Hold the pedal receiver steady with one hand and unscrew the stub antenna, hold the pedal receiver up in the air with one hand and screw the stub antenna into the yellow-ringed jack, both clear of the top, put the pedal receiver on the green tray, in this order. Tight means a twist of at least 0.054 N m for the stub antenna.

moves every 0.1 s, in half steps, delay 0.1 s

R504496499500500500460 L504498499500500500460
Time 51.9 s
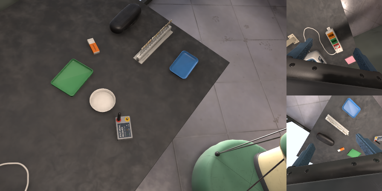C563 R542598394500600500522500402110e648566460 L468604234500600500522500403110e575568168

R497502486500504500460 L510506508506494501460
R488512466500512500460 L522518524515482503460
R479526439500522500460 L537534539525470503480
R470536418500528500460 L549544555535462501500
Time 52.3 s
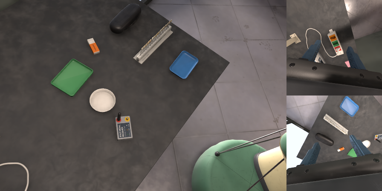C563 R540600390500600500516500401071e646563459 L471607238499600506530507405070e576570165

R464544408500532502460 L555550564540458497500
R461546406500532502500 L556552570544456495500e510556445
R462544408498532500500 L556552570543456493500
R464544408498532500500 L558550571545458488500
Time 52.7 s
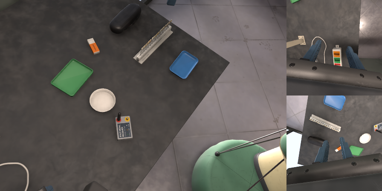C563 R533609371501600501494501400030e635550449 L481618251495594532557530423067e579578152

R461544404498534502500 L560550571546458486500
R463544404498534502500 L558550569547460482500
R463544404498534502500 L557550565547464480500e506572464
R461544406498532500500e401470421 L558550567546466478500
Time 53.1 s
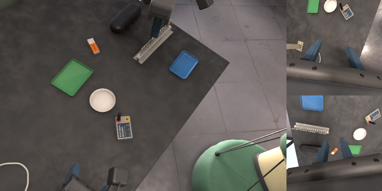C563 R524619352500600501471501404030e620536434 L492629265491581558579541455067e583590141

R461544404498532500500e391496433 L560548569548466475500
R461544406498532502500e387526451 L558548567547468473500
R461546406498534502500e387540453 L556550568547472469500
R461546406498534502500e387544449 L553554566546476467500
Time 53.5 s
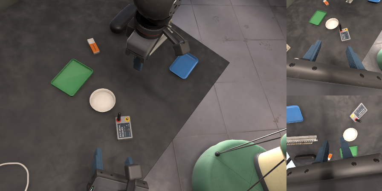C563 R516629333500600501450501414030e602533421 L504640279487561579593535488067e585603135

R462548408500534502500e389552450 L543560558539478465500
R464552410500534500500e386568455 L534570554533478462500
R470560429498534500500e405562459 L520572547521482467500
R483560459498532502500e437536463 L508564535511486473500
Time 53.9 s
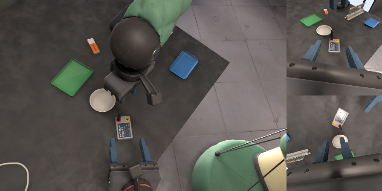C563 R508640314501600501430501428030e581543412 L511654291487542590599510510067e584618134

R494552481498528502500 L503546524505492485500
R502538491498522502500e468524484 L503534516
R502522498498514500500e474528495 L501518506
R502510500e481522496 L500508502500500500500
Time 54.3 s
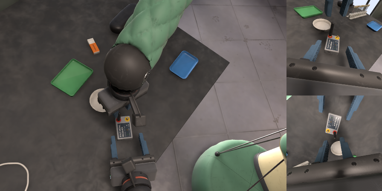C563 R506651310500600500418500442030e573548408 L512664296486540590599500515067e581624138

Re486512491
hold
R502494498
hold
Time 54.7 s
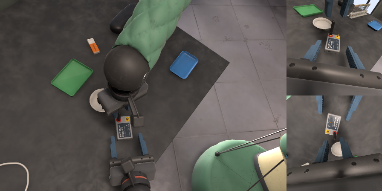C563 R506652310500600500418500443030e572550409 L511664297487540590599500515067e581625138

hold
R503494497 L504494499
L506494499
hold
R504496499 L503496497
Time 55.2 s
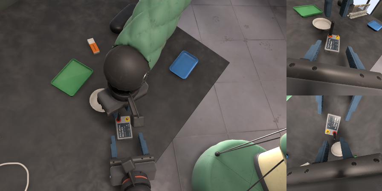C563 R506651310500600500418500443030e572549408 L512664297487540590599500515067e581625138

hold
hold
R502498498 L501502504
R502500498 L498508511
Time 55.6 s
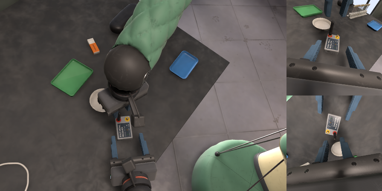C563 R506651310500600500418500443030e572549408 L512664296487540590599500515067e581625138

R502504500502500502500 L496516519
R500508500 L493522524
R500506500 L495522526500498500500
R502504500 L496514521
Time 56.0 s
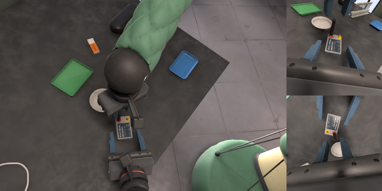C563 R506653310500600501418500443030e572549408 L510668301487540590599500515067e579627141

R502502500 L500508518
L501504512500500500500
R502500500 L501500506
hold
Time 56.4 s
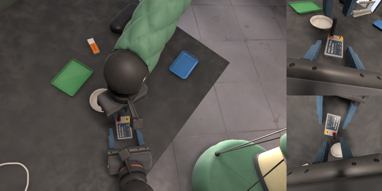C563 R506654310500600501418500443030e571549407 L509671304486541590599500515067e577627145

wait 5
R504496499
hold
hold
R502506500500500500490 L502498500500500500460
R502514500 L502498500500500500460
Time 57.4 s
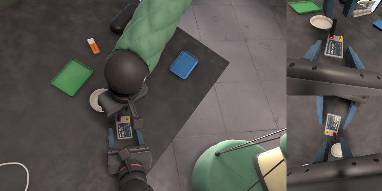C563 R506654310500600501418500443030e572550408 L510671304486541590599500515067e576627145

R502524500 L502498500500500500460
R502528500
R504528499 L504496499500500500460
R504522499 L504496499500500500490
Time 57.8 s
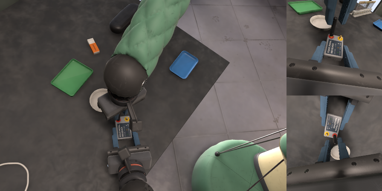C563 R506659311500600500418500443020e570551407 L509671304486541590599500515044e576627145

R502514498 L504496499500500500490
R502508498 L502496500500500500490
hold
hold
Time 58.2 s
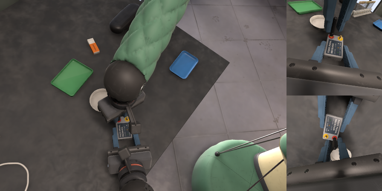C563 R506663310500600500418500443020e568552406 L510671304486541590599499515044e576627145

R502496500
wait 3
R502496498500500500480
R500496498
R500498500500494500500e485518499
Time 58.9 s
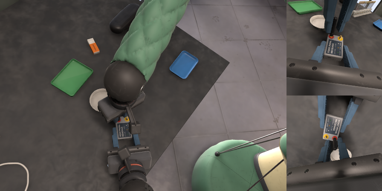C563 R506663310500600500418500443020e568552406 L509671304486541590599499515044e576627145

R502498500500480500500
R502498500500444500500
R502498500500408500500 L503498497
R502498500500390500500
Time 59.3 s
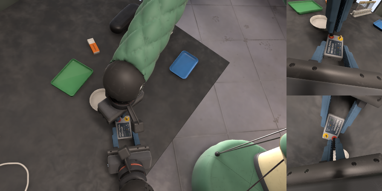C563 R505663310500600500429500429008e568555408 L509671304486541590599499516044e576627145

R502498500500388500500e483544514
R502498500500388500500
R502498500500388500500
R502498500500386500500e483538508
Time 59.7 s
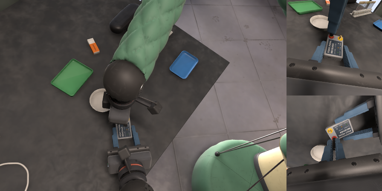C563 R505663311500600500501500400008e566562412 L509671304486541590599499516044e576627145

R502498500500388502500
R502498500500386502500e485536505
R502498500502388500500
R502498498502388500500e484532501
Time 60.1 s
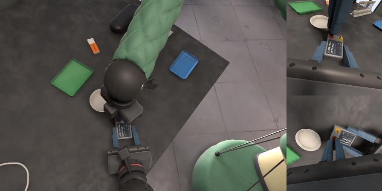C563 R506663311500600500574500433008e565568415 L509671304486541590599500515044e576627145

R502498498502386500500
R502498500500384500500
R504498499500384502500e488528503
R504498499500388502500
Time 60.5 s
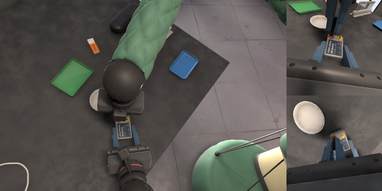C563 R505663311500600500600500508008e564573417 L509671304486540590599499515044e576627145

R502498500502386500500e488526501
R502498500502384500500
R502496500500386502500e489524498
R504496499500388502500
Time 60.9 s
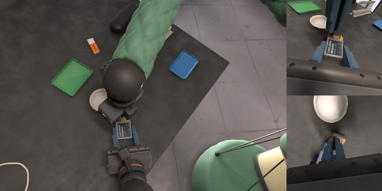C563 R505663311500600500562500578008e564577419 L510671304486541590599500515044e576628145

R502496500500388500500 L502496498500500500500
R502496500502388500500e491494488
R502496500500392502500
R504494499500388502500
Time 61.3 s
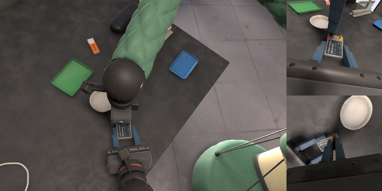C563 R505663311500600500487500599008e563579419 L510671304487541590599500515044e576628145

R504494499500392500500
R502494500500426500500 L502498498
L502498498
hold
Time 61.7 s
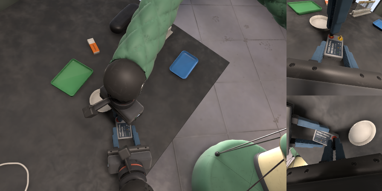C563 R506663310500600500426500568008e563579420 L510671304487541590599500515044e576628145

hold
R502496500500504502510
R502498500500512502509e495484485
R502498500500544500500
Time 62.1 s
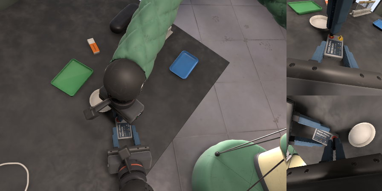C563 R506663310500600500425500566008e564579420 L510671304486541590599500515044e576628145

R502496498500578500500
R502496498500600500500
R502496498500610500500
R504496499500612500500
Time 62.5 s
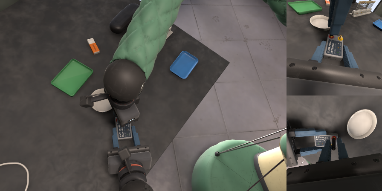C563 R505663311500600500464500593017e564574418 L510671304486541590599500515044e577628145

R504496499500612500500
R502496500500614500500
R502496498500612500500e493482479
R502496498500614500500
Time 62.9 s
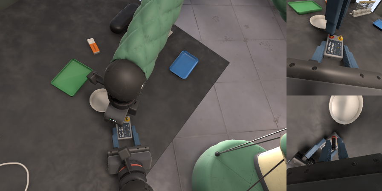C563 R506663311500600500542500591017e565567415 L510671304486541590599500515044e577628145

R502496500500612500500
R502496500500610500500e494478475
R504496499500606500500e493484477
R504496499500606500500e490496484
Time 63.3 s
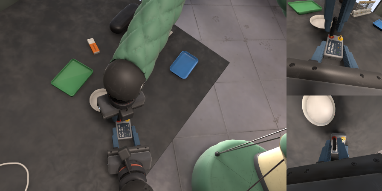C563 R505663311500600500595500532017e567562412 L510671304486541590599500515044e577628145

R502498500500608500500
R502498500500612500500
R502494498500614500500e495472468
R503494497500614500500
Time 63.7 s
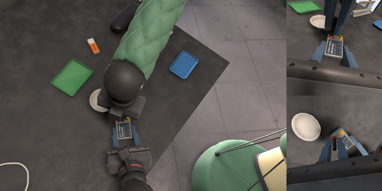C563 R505663311500600500590500457017e567557410 L510671304486541590599500515044e577628145

R502496500500612500500
R502498500500614500500
R502496500500614500500
R503496497500614500500
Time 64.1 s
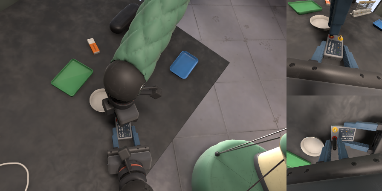C563 R505663311500600500530500405017e569549404 L510671304486541590599500515044e576628145

R502496498500614500500
R502498500500610500500
R502496500500614500500
R504496499500612500500e497474456
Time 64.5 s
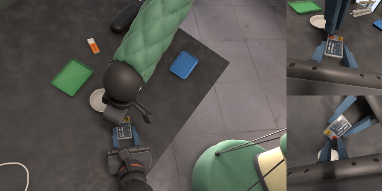C563 R505663311500600500451500413017e571539395 L510671304486541590599500515044e576628145

R502494498500614502500e490492473
R502498500500610502500e486508491
R502498500500612500500e486512493
R504498499500590500500e486512493
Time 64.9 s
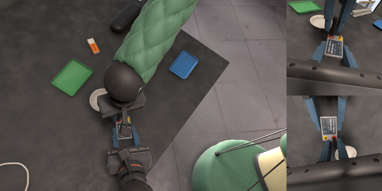C563 R505663311499600500403500475017e573534390 L510671304486541590599500515044e576627145

R502494498500546500500
hold
hold
R504498499
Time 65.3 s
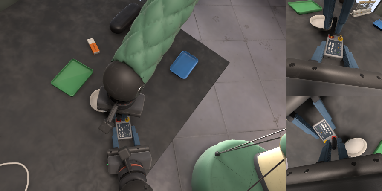C563 R505663311500600500401500515017e573534390 L510671304486541590599500515044e576628145

hold
hold
hold
R504498499
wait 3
R502496498500494500483e482520504
R502496498500482502500e478538523
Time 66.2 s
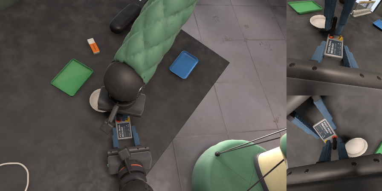C563 R506664311500600500401500515017e573534390 L510671304486541590599500515044e576628145

R502496498500452502500e474558542
R502496500500424500500
R502496500500404500500e473570545
R502496498500394500500e469586554
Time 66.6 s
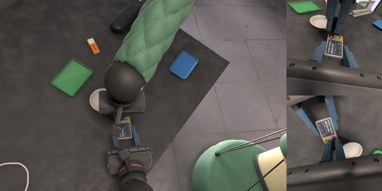C563 R506663310499600500401499483008e571542398 L510671304486541590599500515044e576628145

R502498498500390500500
R502496500500392500500e477560527
R504496499500390500500
R503496497500392500500
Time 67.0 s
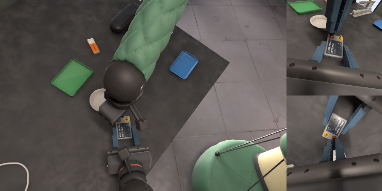C563 R505663310500600500441500419008e568555408 L509671304486541590599500515044e577627145

R503496497500392500500
R502496498502394500500e485522499
R502496500502394500500
R502496500500394500500
